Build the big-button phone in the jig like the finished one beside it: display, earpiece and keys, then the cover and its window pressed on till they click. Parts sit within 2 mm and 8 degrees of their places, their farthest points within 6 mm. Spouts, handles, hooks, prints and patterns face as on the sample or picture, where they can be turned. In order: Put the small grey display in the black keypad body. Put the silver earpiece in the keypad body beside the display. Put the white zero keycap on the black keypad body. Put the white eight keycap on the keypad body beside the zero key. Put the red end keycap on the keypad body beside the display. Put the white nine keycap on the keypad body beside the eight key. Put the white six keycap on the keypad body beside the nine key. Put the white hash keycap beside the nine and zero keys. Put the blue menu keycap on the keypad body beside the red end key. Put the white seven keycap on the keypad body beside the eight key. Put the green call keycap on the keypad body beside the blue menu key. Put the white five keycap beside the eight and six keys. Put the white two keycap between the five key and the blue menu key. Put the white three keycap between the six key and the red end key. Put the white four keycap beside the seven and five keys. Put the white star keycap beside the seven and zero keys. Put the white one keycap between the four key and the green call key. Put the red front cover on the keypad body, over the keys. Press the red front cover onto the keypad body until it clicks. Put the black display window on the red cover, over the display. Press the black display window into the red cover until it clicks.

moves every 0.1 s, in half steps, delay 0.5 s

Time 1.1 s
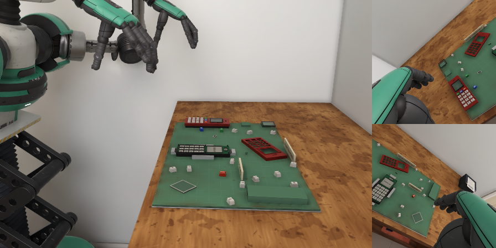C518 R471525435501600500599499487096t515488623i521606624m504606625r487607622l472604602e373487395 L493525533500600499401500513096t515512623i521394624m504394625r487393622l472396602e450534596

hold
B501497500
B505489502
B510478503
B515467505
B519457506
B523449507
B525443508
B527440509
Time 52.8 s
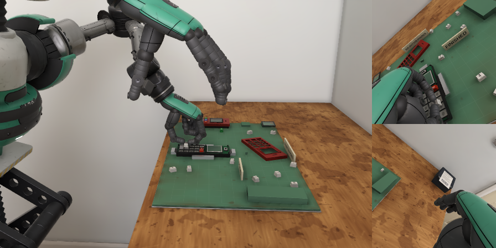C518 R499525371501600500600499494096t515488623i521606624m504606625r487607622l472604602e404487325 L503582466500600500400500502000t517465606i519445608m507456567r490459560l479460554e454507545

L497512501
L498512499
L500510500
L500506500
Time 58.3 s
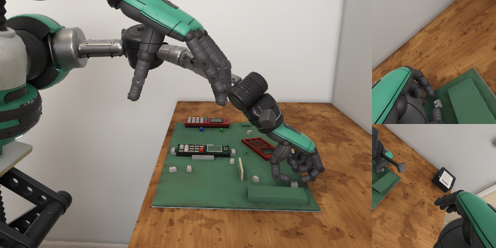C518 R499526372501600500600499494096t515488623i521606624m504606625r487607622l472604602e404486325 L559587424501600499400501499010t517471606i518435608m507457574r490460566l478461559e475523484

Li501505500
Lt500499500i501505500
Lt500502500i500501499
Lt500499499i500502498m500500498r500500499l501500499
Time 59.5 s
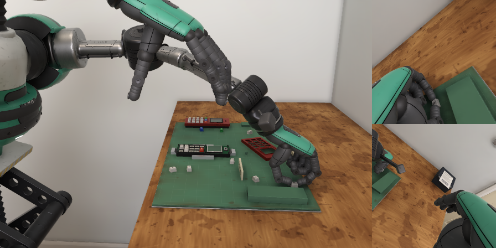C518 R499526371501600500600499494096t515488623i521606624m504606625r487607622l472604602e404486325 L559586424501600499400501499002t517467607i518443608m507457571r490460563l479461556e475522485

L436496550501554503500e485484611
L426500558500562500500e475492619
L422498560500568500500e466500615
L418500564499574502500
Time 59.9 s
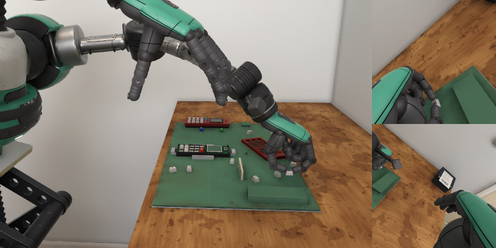C518 R499525371501600500600499494096t515488623i521606624m504606625r487607622l472604602e404486325 L554579428501600499401501516002t517467607i518443608m507456567r490459560l479460554e476516498

L415500565501576503500
L417502566501574503500
L420502564501570503500
L425502559499566502500
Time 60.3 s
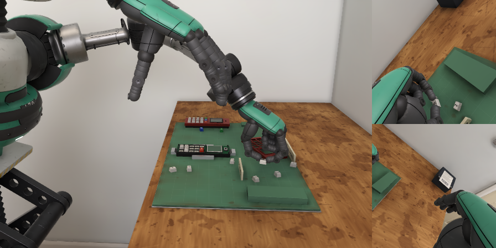C518 R500526371501600500600499494096t515488623i521606624m504606625r487607622l472604602e404487325 L542579438502600500413502550002t517467607i518443608m507456567r490459560l479460554e471514521

L431502554499562502500
L441506546499554502500
L452512539501544503500e478512524
L464514527501532503500
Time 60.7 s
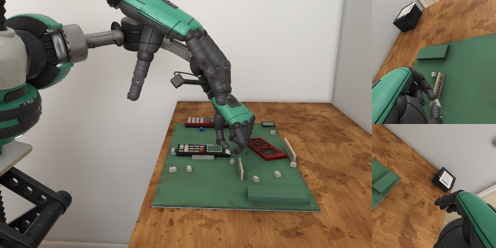C518 R499526372501600500600499494096t515488623i521606624m504606625r487607622l472604602e404486325 L523579452502600500455501589002t517467607i518443608m507456567r490459560l479460554e461520540

L477514518501522503500
L486510510499512502500
L495504504500504500500
hold
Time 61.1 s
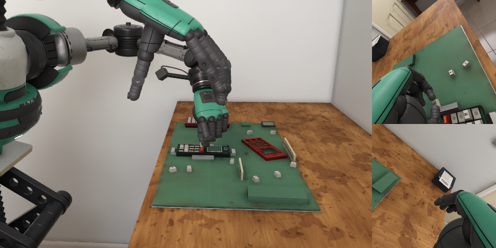C518 R499525372501600500600499494096t515488623i521606624m504606625r487607622l472604602e404486325 L511579461503600498488502599002t517467607i518443608m507456567r490459560l479460554e454524548

hold
L502502501500502507500
L502506504498504511500
L501510503499504509500
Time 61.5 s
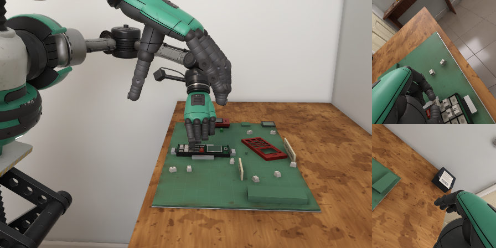C518 R499525372501600500600499494096t515488623i521606624m504606625r487607622l472604602e404486325 L507582465502600498501502600002t517467607i518443608m507456567r490459560l479460554e453525550

L500510500500502504500
L500510500
L500508500
L500506500
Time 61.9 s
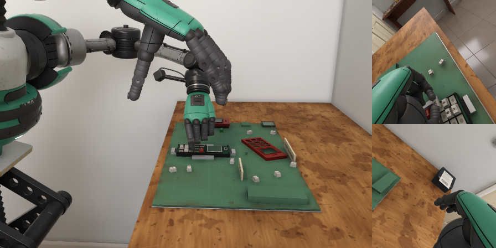C518 R499525372501600500600499494096t515488623i521606624m504606625r487607622l472604602e404486325 L507582465499600498502502600002t517467607i518443608m507456567r490459560l479460554e454526549

L500506500
hold
Lt500498499i500502499r500499499l500500499
Lt500499500i500501500l500500499
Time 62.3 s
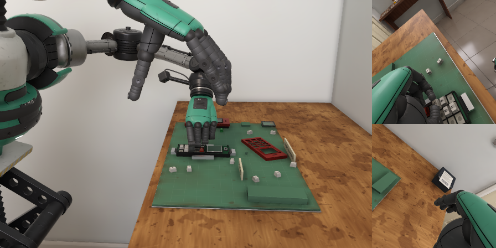C518 R499525372501600500600499494096t515488623i521606624m504606625r487607622l472604602e404486325 L507585465496600498504502600002t517467607i518443608m507456567r490459560l479460554e455527548

Lt500501500i500499500r500501500l500500501
Lt500502500r500501501l500500501
Lt500503500i500497500
Lt500503500
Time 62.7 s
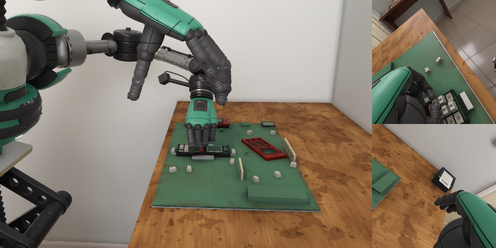C518 R499525372501600500600499494096t515488623i521606624m504606625r487607622l472604602e404486325 L507585465496600498504502600002t517467607i518443608m507456567r490459560l478460554e455527548

Lt500501500i499496500m500500501r500500501
Ll501500501
Lt500498500m500500504r500500502l500500502
L500496500m500500505r500500503
L500492500i500501499m499500505r500499503l500500502
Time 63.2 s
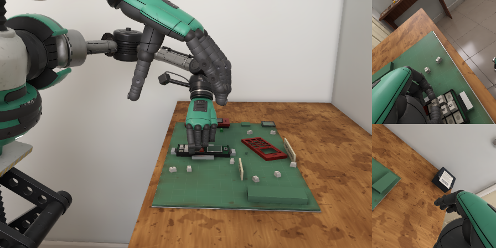C518 R499526372501600500600499494096t515488623i521606624m504606625r487607622l472604602e404486325 L507586465496600498504502600006t517469606i518440608m507456567r490460560l478460555e455527548

Lr500500502
Lr500500502l501500502
Lm500500501
Lr500500502
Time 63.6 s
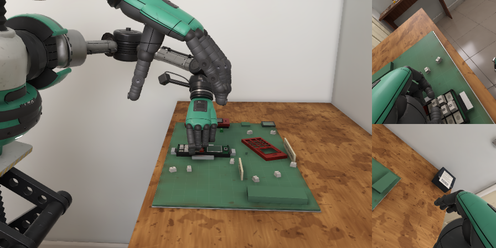C518 R499525372501600500600499494096t515488623i521606624m504606625r487607622l472604602e404486325 L507585465496600498504502600007t517469607i518437609m507457571r490460562l478460556e455527548

L500498500l500501501
L500492500
L498484499
L494480491500494500500
L489480479501486498500t500501500i500499500
L482488465502476497500e499482502
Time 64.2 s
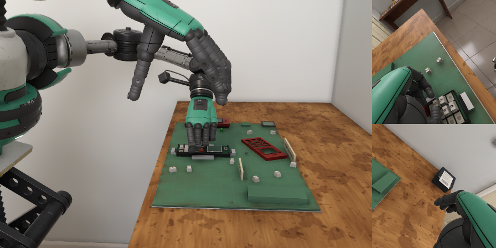C518 R499525372501600500600499494096t515488623i521606624m504606625r487607622l472604602e404486325 L507585465496600498504502600005t517468606i518438608m506457574r490459566l479460559e455527548

L476494452502468497500e500478500
L471500444502462497500e502478497
L470498439500460496500e509476489
L469508440499460497500e515478483
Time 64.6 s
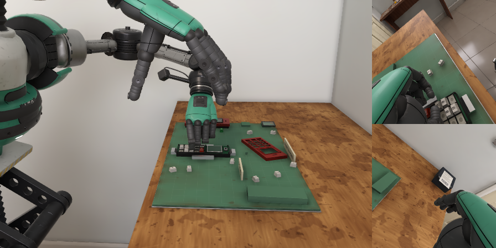C518 R499525372501600500600499494096t515488623i521606624m504606625r487607622l472604602e404486325 L506582464496600498501502600005t517468606i518438608m506457574r490459566l478461560e454526549

L471516444501464498500e521480473
L480516457501470498500
L485516472501478498500
L491514488
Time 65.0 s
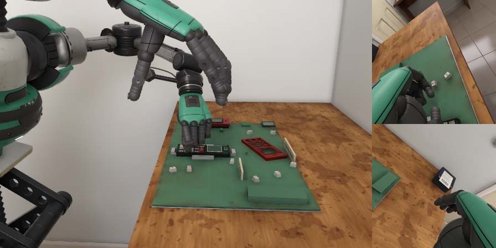C518 R499525372501600500600499494096t515488623i521606624m504606625r487607622l472604602e404487325 L502581454499600499477501597007t517469606i518437608m506457574r490459566l478461560e455521548

hold
hold
hold
L500504500
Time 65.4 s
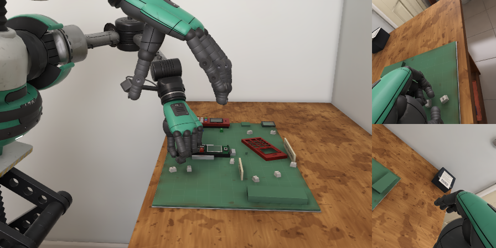C518 R499525371501600500600499494096t515488623i521606624m504606625r487607622l472604602e404486325 L496584443500600500454500589007t517469606i518437608m506457574r490459566l478461560e459518543

L501510498498498499500
L501514498
L500512500
hold
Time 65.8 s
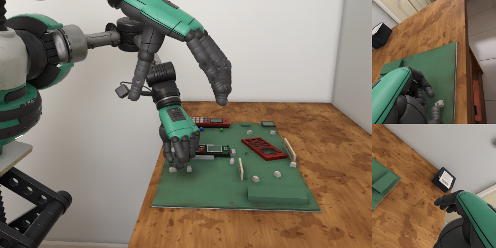C518 R499526372501600500600499494096t515488623i521606624m504606625r487607622l472604602e404486325 L496585442500600500453500588007t517469606i518437608m506457574r490459566l478461560e460518542

L500504500t500497500i500503500
Lt500495500i500505500
hold
Li501505500
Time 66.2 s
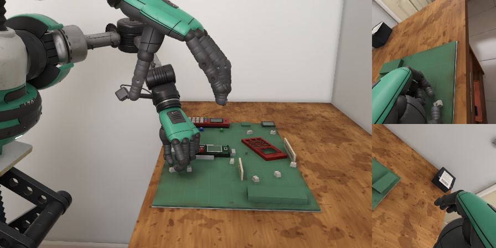C518 R499526372501600500600499494096t515488623i521606624m504606625r487607622l472604602e404486325 L496587442501600499452501588007t517469606i518437608m506457574r490459566l478461560e460520542

Li501505500
Lt500499500i500505500
Lt501502499i500501499
Lt501499498i501502498m500500499r500500498l500500499
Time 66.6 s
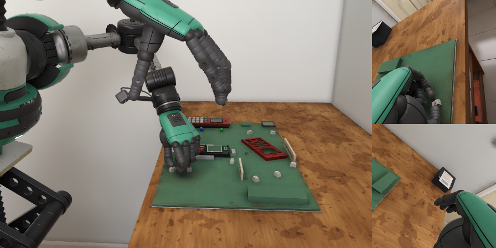C518 R499525372501600500600499494096t515488623i521606624m504606625r487607622l472604602e404486325 L496588442501600499452501588002t517465606i518440608m506457574r490459566l478461560e460520542

L499498502m500500497r500500497l501500497
L499492502t500497499i500503499
L500484500500502500500m500500497r500500497l501499497
L499476502502508501500m500500497r500500497
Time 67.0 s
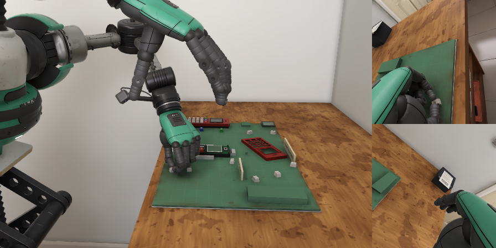C518 R499525372501600500600499494096t515488623i521606624m504606625r487607622l472604602e404486325 L496588442501600499452501588000t517464607i518444609m506457574r490459566l478461560e460520542

L501470506502516501500m500500497l500500498
L503472511503530502500t500497499i501503498m500500497r500499498l500499498
L503480514508542503500m500499498
L501488517511554502500
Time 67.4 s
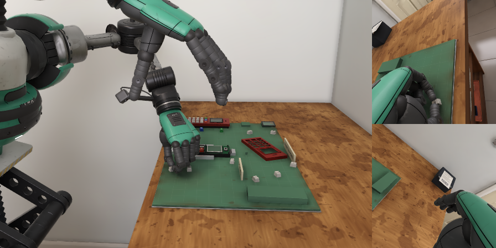C518 R499525372501600500600499494096t515488623i521606624m504606625r487607622l472604602e404486325 L496586442501600499453501588000t518465606i519445608m506457571r490460563l479461556e460519542

L502496520511564502500
L501500524512572500500r499499499e518510478
L502500527513576498500e521506473
L503498530514578497500e521504471
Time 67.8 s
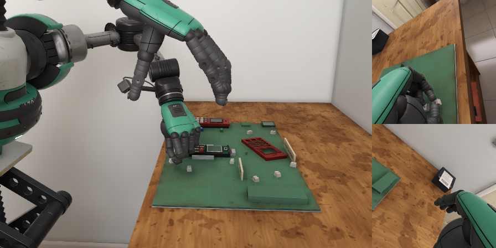C518 R499525372501600500600499494096t515488623i521606624m504606625r487607622l472604602e404486325 L497581444500600502471498596000t518465606i519445608m506456567r491459560l479459554e459518543

L503498530513578494500e520506472
L502498532511578493500e516500475
L500502533510576492500e514500478
L503498533509576489500e509494482
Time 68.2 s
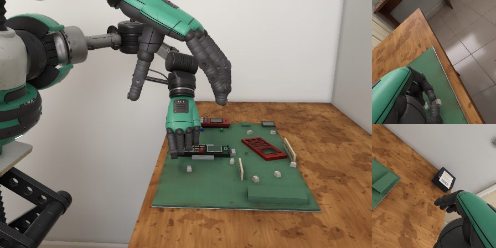C518 R499526372501600500600499494096t515488623i521606624m504606625r487607622l472604602e404487325 L497581449503599510519489598000t518465606i519445608m506456567r490458559l479459554e462520539

L502502532509576489500e508498486
L501498529506574490500e506496490
L500500526505570489500e501496498
L502500523502560489500e497490501
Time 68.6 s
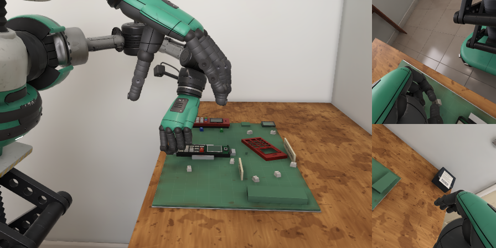C518 R499525372501600500600499494096t515488623i521606624m504606625r487607622l472604602e404487325 L498580456515598513567480572000t518465606i519445608m506456567r490458559l479459554e466521534

L502506520503550492500e497498505
L499508516501536494500e498502503
L498508511500524496500e499502502
L502502504499512497500
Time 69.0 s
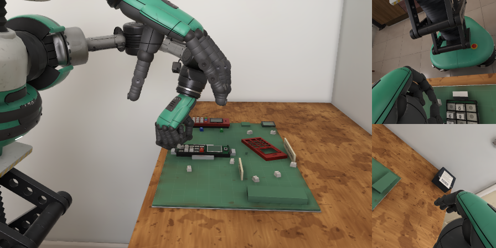C518 R499526371501600500600499494096t515488623i521606624m504606625r487607622l472604602e404487325 L498581461527596507590472533000t518465606i519445608m506456567r490458559l479459554e467520532

hold
L498500499
hold
hold
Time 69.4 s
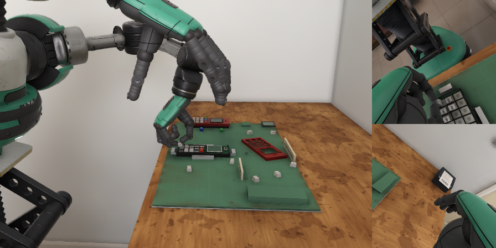C518 R499525372501600500600499494096t515488623i521606624m504606625r487607622l472604602e404486325 L499582465534594498594466503000t518465606i519445608m506456567r490458559l479459554e466520533

L500500500500498504500
L501504498499496506500
L499508497500496504500
L500510500
L500508500
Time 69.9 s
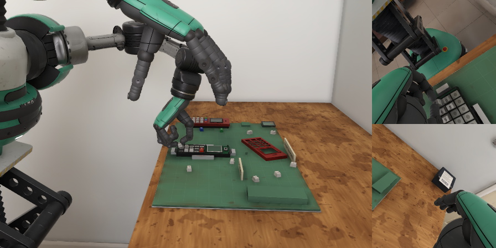C518 R499526372501600500600499494096t515488623i521606624m504606625r487607622l472604602e404486325 L499582465535594497594465500000t518465606i519445608m506456567r490458559l479459554e466520533

L500508500
L498506499
hold
hold
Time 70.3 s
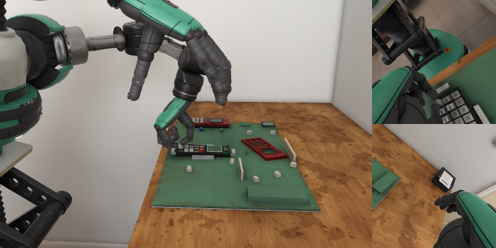C518 R499526372501600500600499494096t515488623i521606624m504606625r487607622l472604602e404486325 L499583464532595497595468502000t518465606i519445608m506456567r490458559l479459554e466521533

L500500500t500498499i500503499
Lt500499500i500501500
Lt500501500i500499500
Lt500502500i500498500
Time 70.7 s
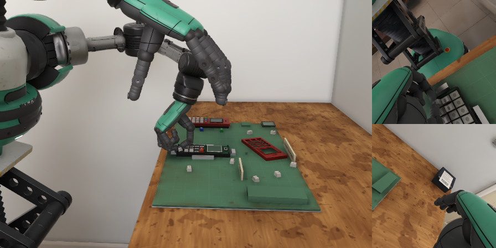C518 R499525372501600500600499494096t515488623i521606624m504606625r487607622l472604602e404486325 L499585464532595497595468502000t518465606i519445608m506456567r490458559l479459554e467522533

Lt500502500i500497500
Lt500503500i500497500
Lt500501500
hold
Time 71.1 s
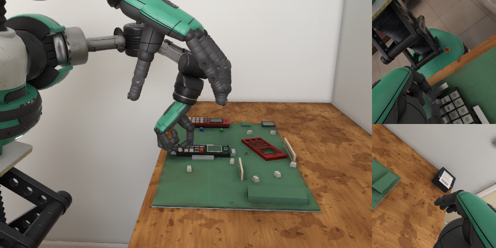C518 R499525372501600500600499494096t515488623i521606624m504606625r487607622l472604602e404486325 L499585464532595497595468502000t518465606i519444608m506456567r490458559l479459554e467522533

Lt500499500i499498500m500500502r500501502l500501501
L499496502
L499494502
L500494500m500500502r500500502l500500502
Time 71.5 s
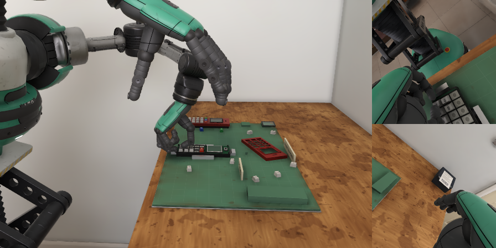C518 R499525372501600500600499494096t515488623i521606624m504606625r487607622l472604602e404486325 L499585464532595497595468502004t517467606i519441608m506456567r490458560l479459554e467522533

Lm500501503
Lm500501504r500500502
Lr500500502l500500502
L500498500m500500502r500500502
L500492500m500499502r500500502
L499484502l501500501
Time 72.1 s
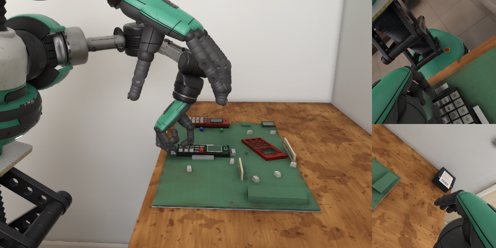C518 R499525372501600500600499494096t515488623i521606624m504606625r487607622l472604602e404486325 L499584464532595497595468502004t517467606i518439608m506456570r490459562l478460556e466521533

L503480511501498503500r500501501
L507480523500498504500t500503500i500498499
L515488540499496509500l500501501
L519494557500494512500i500498500
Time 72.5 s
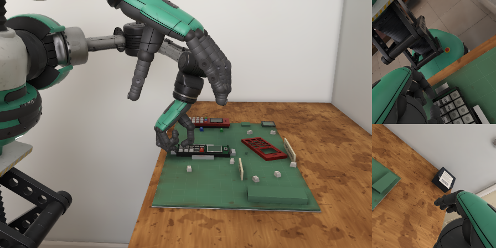C518 R499525372501600500600499494096t515488623i521606624m504606625r487607622l472604602e404486325 L499584464532595497595468502004t517467606i518439608m506457573r490459564l478460558e466521533

L526498572500492514500e485502524
L530500585502492515500e486502522
L533500594501492517500e488504519
L534498597501492517500e487504518
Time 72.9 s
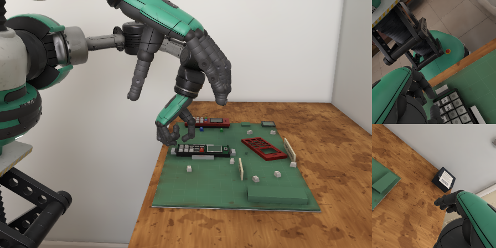C518 R499525371501600500600499494096t515488623i521606624m504606625r487607622l472604602e404486325 L500580469529596497596471503007t517469606i518438607m506456574r490460566l479460559e465521535

L533498594501492517500e492504509
L531500590501492517500e499506502
L527508578500492514500e504510498
L523518566502494513500e507512493
